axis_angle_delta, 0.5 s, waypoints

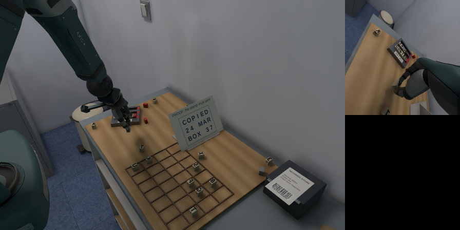R 456 241 89, 12 -28 -95, 56 81 -17, 8, tips 15 29 124, 15 62 125, 7 43 72. Base. Camera 207 -482 655, 43 69 -58, 82 -57 -6

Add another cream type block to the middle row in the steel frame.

position: 6.3 12.6 -1.1; rotation: 0.01 0.37 0.93 5.2; gripper: 0.5; thumb: 0.0 0.3 -0.1; index: 0.0 -0.2 -0.1; middle: 0.0 0.0 0.0
base: 0.0 0.0 0.0
